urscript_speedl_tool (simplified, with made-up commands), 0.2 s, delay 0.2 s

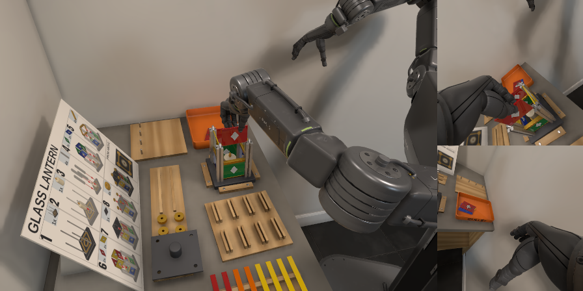R 283 444 960, 0 100 0, -85 0 53, 81, tips 13 -10 103, 18 89 104, 3 90 105, -11 90 102, -24 88 86. L 51 494 674, 0 100 5, 25 4 -97, 0, tips 13 -35 105, 18 -45 106, 4 -46 105, -11 -46 102, -23 -41 92. Base. Camera 695, -1 64 77, 100 1 0

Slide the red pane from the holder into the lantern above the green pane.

right: speedl(in_tool([0.000, 0.000, 0.000, 0.00, 0.00, 0.00]), a=5)
right: rq_move(0)
right: set_thumb([0.000, 0.000, 0.000])
right: set_index([0.000, 0.000, 0.000])
right: set_middle([0.000, 0.000, 0.000])
right: set_ring([0.000, 0.000, 0.000])
right: set_little([0.000, 0.000, 0.000])
left: speedl(in_tool([0.003, 0.004, 0.020, 0.00, 0.00, 0.00]), a=5)
left: rq_move(255)
left: set_thumb([0.000, 0.000, 0.000])
left: set_index([0.000, 0.000, 0.000])
left: set_middle([0.000, 0.000, 0.000])
left: set_ring([0.000, 0.000, 0.000])
left: set_little([0.000, 0.000, 0.000])
set_base([0.000, 0.000, 0.00])
